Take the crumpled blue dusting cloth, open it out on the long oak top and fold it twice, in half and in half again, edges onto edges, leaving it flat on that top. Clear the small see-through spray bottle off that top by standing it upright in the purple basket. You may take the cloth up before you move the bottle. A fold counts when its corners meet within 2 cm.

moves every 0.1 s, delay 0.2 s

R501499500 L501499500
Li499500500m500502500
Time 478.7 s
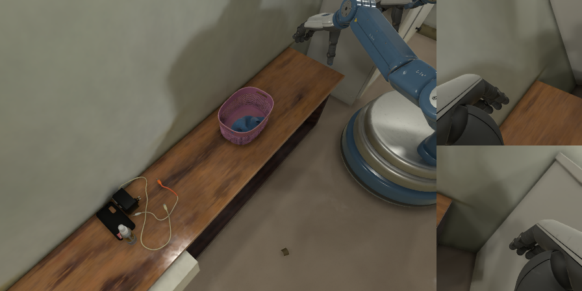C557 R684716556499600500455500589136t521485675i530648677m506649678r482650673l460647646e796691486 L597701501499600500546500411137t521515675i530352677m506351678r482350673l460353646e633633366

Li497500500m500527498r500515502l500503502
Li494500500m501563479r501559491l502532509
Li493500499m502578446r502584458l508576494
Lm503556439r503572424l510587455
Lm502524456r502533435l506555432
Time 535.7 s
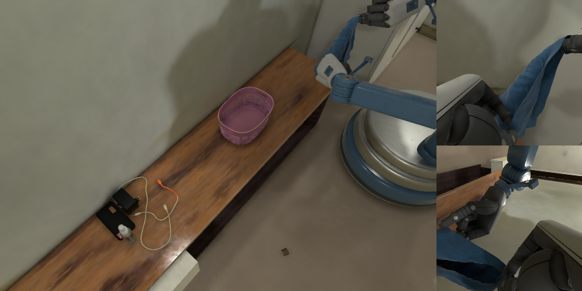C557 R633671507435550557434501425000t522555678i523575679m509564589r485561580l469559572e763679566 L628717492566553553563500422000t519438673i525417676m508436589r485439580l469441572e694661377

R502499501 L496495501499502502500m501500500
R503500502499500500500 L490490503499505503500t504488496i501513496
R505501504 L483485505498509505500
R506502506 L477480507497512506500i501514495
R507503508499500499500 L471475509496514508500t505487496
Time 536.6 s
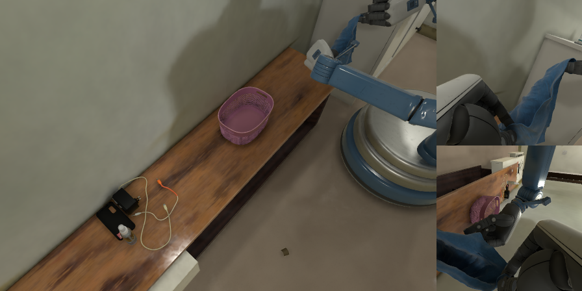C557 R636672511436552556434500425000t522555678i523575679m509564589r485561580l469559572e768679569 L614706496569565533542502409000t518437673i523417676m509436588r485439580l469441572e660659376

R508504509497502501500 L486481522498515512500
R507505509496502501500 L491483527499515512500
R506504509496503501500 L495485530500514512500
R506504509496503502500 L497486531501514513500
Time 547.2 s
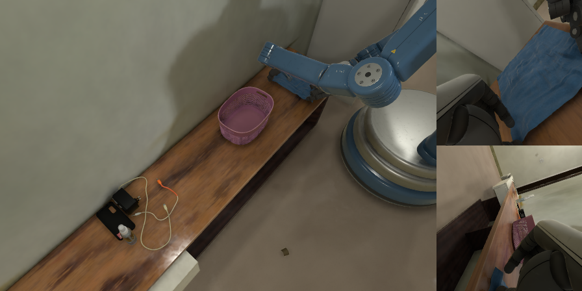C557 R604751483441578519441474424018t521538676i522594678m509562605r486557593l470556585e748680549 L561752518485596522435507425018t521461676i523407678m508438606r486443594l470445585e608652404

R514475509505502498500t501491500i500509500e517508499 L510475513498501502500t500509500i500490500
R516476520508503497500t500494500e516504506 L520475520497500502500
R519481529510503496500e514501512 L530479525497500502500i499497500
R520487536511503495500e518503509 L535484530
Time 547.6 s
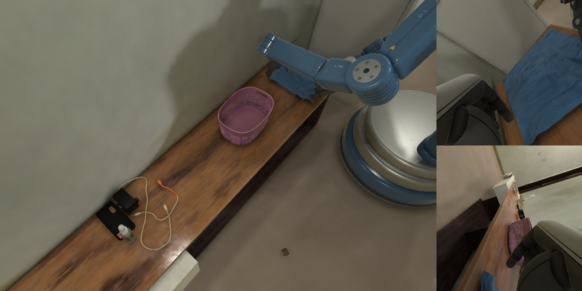C557 R608743485443578524439479423035t522528676i522606678m508562605r486557593l470556585e754682550 L563744522483596520434504425035t521473676i523394678m507438606r486443594l470445585e604647403

R520493537510503495500e517503508 L536490531499501500500i499500500
R518498534509503495500 L534495529i498500500m501500500
R514500528507502496500 L528498523i499500500
R510500519505502497500 L520500516
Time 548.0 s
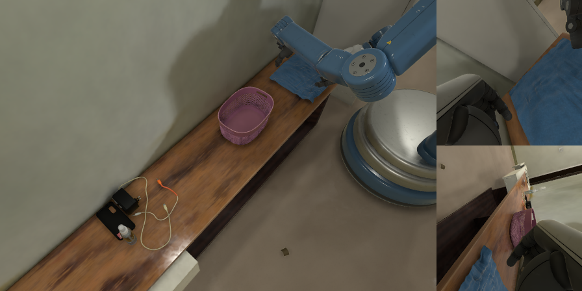C557 R616738501449577538435495424037t521526676i522607678m508562605r486557593l470556585e761683555 L577738535481597516434500425038t521474676i522392678m507438606r486443594l470445585e601648407

R507501511503501498500 L511499509m501500500
L505499503500500500500
R501499501
hold
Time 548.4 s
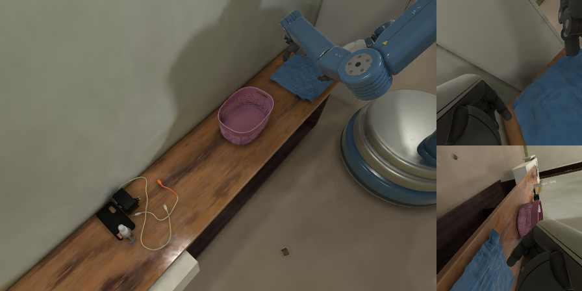C557 R619739507452577542434500424037t521526676i522607678m508562605r486557593l470556585e763682558 L582739539482597516434500425038t521474676i522392678m509438605r486443594l470445585e602650410

hold
R500503499 L501503500
R499508498500501501500 L501508501
R498516496 L501516502500501500500
R498521496500502501500 L501520503500502500500
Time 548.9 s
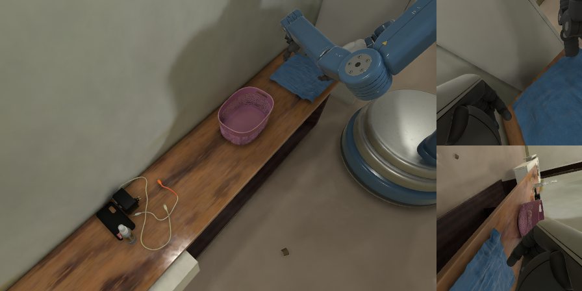C557 R619741507452577542434500425037t521526676i522607678m508562605r486557593l470556585e763683557 L583741540482597516434500425038t521474676i522392678m509438605r486443594l470445585e603651410

R498525496499502501500 L501523502500502500500
R499525496 L501523502
R500521498 L501519501
R501515499500500501500 L501514501
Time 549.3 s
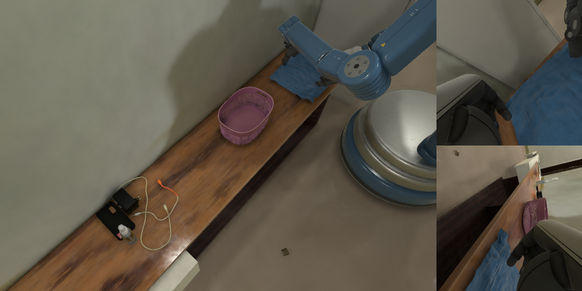C557 R618749506452577543432499426037t521526676i522607678m508562605r486557593l470556585e763685550 L583749541483597516432500427038t521474676i522392678m509438605r486443594l470445585e605656414

R501508500 L501508500
R501505499 L501505499
hold
hold
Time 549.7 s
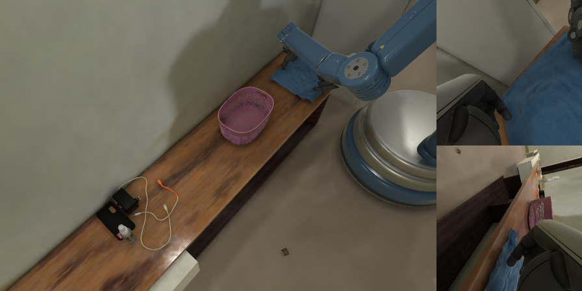C557 R618755505452577543432498427037t521526676i522607678m508562605r486557593l470556585e763686548 L583755541483597516432500427038t521474676i522392678m509438605r486443594l470445585e607658416

hold
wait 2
R500499501 L500499500
R499500501 L500500500
R499501501 L500501501
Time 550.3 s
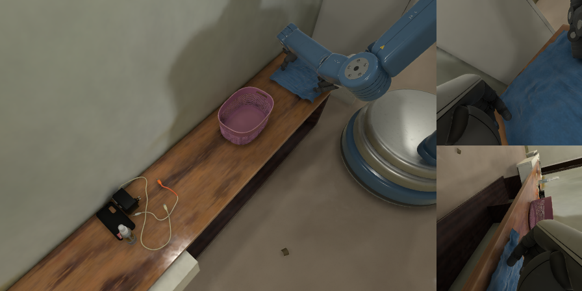C557 R618755505452577543432498427037t521526676i522607678m508562605r486557593l470556585e763686548 L583755541482597516432500427038t521474676i522392678m509438605r486443594l470445585e607658416

R499502501 L501501500
L501501500
hold
L500499500
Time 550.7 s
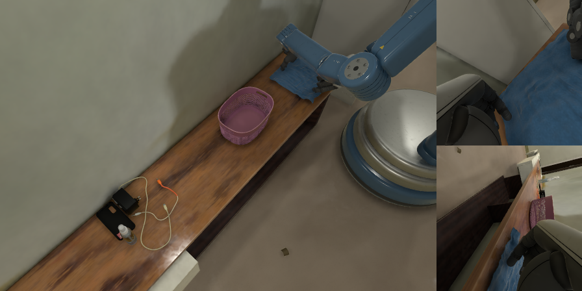C557 R617756506452577543432498427037t520526676i522607678m508562605r486557593l470556585e763686548 L583756541482597516432500427038t521474676i522392678m509438605r486443594l470445585e607659416

hold
Rt502500500
Rt502500501
R500500501 L501500500
R500501501
L500501500
R500502501 L500502500
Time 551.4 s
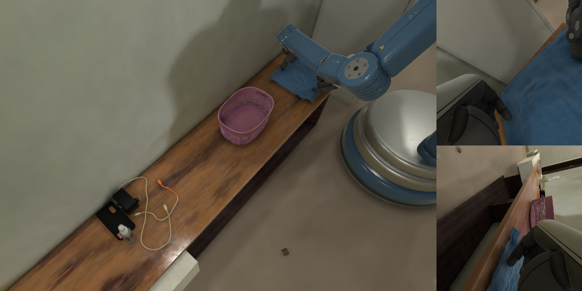C557 R617756506452576543432499427037t520526677i522607678m508562605r486557593l470556585e762686548 L583756541482597516432500427038t521474676i522392678m509438605r486443594l470445585e607659417

hold
Rt503500500
Li500501500
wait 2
Rt502505500i500498501 Lt500497500i500503500
Rt501506500i500496501 L500501500t500495500i500504500
Ri500496500
Rt501506500i500493500 Lt500495500i500505500
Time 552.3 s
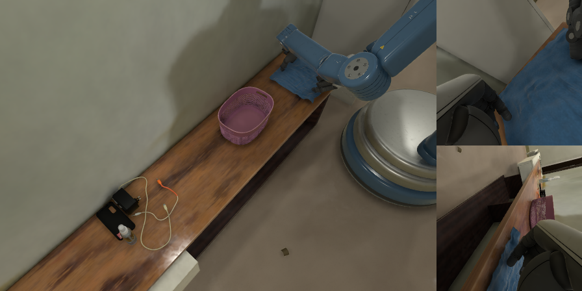C557 R617756506452576543432499427035t520528677i521606678m508562605r486557593l470556585e762686548 L583756541482597516432500427036t521473676i521394678m509438605r486443594l470445585e607659417

R500502501t501506500 Lt500495500
Ri500494500 Li500505500
Rt502505500i500492500 Lt501496500i500505500
R501503502t502505500 Lt501496500i500505500
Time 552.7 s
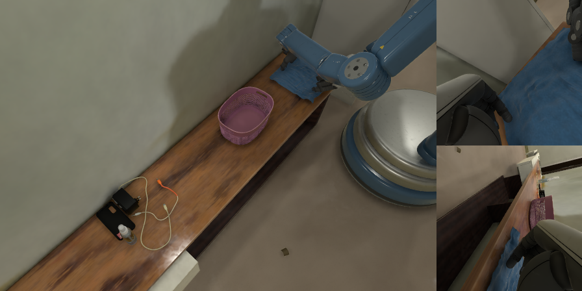C557 R616756506451576543432498426027t520533677i521602679m508562605r486557593l470556585e762686548 L582756541482597516432500427031t521470676i521397678m509439605r486443594l470445585e607659417

Rt502506499i500492499 Lt501496500i500505500
Rt502506500i501491499 Lt501495500i500506500
Rt502506500i501491499 Li500506500
Lt501495500i500507500
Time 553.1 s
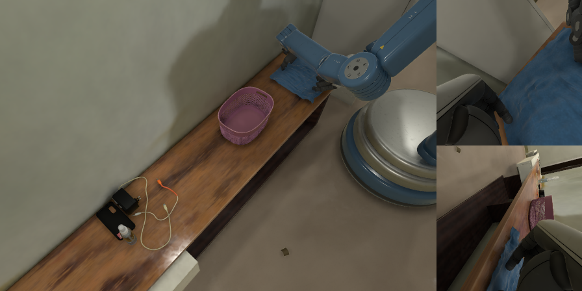C557 R616756506451576543432498426021t519537677i521597679m509562605r486557593l470556585e762686548 L582756541482597516432500427026t521467677i521401678m509439605r486443594l470445585e607659417

Rt502506500i501493500 Lt500495500i500507500
Rt502506500i501493500 Li501508499
Rt502506499i501492499 Lt501495500i501509499
Rt501506500i501490499 Lt501495500i501508499
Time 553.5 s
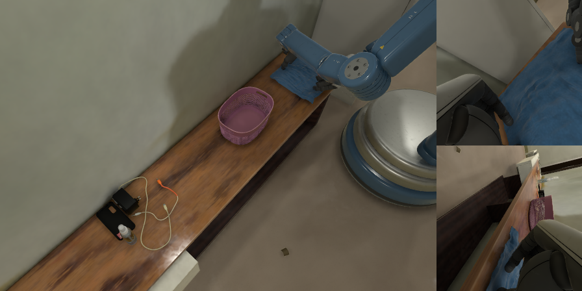C557 R616756506451576542432498426012t520543677i521591679m509562605r486557593l470556585e762686548 L582756541482597517432500427018t520462677i521408678m509439605r486443594l470445585e607659417

Rt501506500i501491499 Lt501495500i500506500
Ri501492499 Lt501494500i501505500
R502504502t501506500i501491499 Lt501494500i501505500
Rt501506499i501491499 L501501499t501494500i501506500
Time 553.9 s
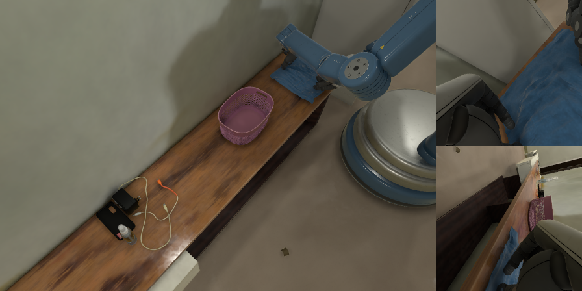C557 R616756506451576542432497426004t520548677i522586679m509562605r486557593l470556585e762686548 L582756541482597516432500427012t521459677i522414678m509439605r486443594l470445585e607659417

Rt501506499i501491499 Lt500494500i500506500
Rt500505500i501490499 L501502498t500493499i500507499
Ri501490498 Lt500494499i501508499
Rt500503500i502489497 Lt500494500i501508499
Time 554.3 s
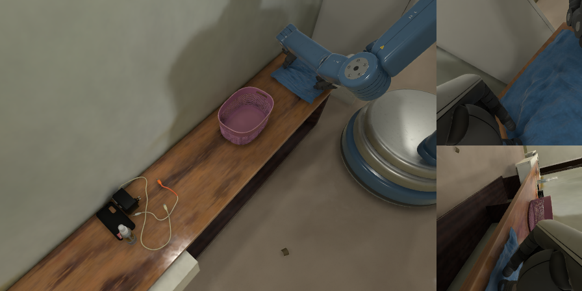C557 R616756506451576542432497426000t521555677i522581680m508562605r486557593l470556585e762686548 L583756541482597517432501427001t521451677i522418679m509438605r486443594l470445585e607659417

Rt500505500i502490498 Li501508499
Rt500505500i501492498 Lt500496500i501508499
Rt500505500 Lt500495500i501508499
R502505502t501503499i501496499 L501502499t500494500
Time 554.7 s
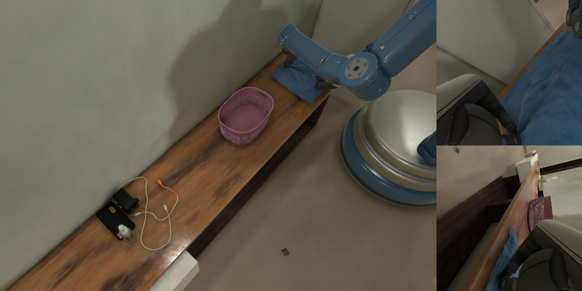C557 R616756506451576542432497426000t521558677i523576679m508562605r486557593l470556585e762686548 L583756541483597517432501427000t521446677i523424679m509438605r486443594l470445585e607659417

Rt501512496i502486496m500500498r500500498l500500498
Rt502522492i504477492m501500495r500500496l501500496 L501502500t500493499
R503504502t503528489i505470488r500500496 Lt501495498i501503499
Rm500500495r500500496l501501496 Lt502486495i502512496m500500498r500500498l500500498
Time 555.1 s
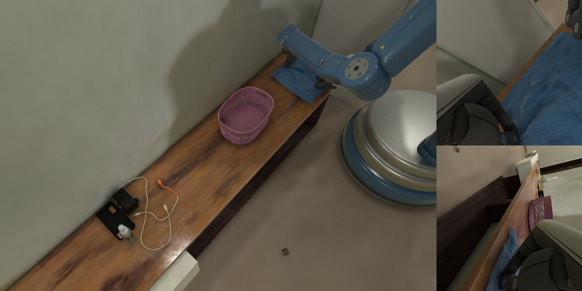C557 R616756506451576542432497426000t521560677i523575679m509562603r486557592l470556583e762686548 L583756541482597516432500427000t521444678i524428678m509438605r486443594l470445585e607659417

Rm500500496r500500496l501501496 L501501500t503477492i504521492m500501495r500500496l501500496
R503505501i504472488m500500496r500501496 Lt504470489i505527488r500500496
Rm500500496r500501496l500501497 L501501499t503471489m500500495r500500496l501499496
Rm500500496r500501496l500501497 Li499525488m500500495r500500496l501499496
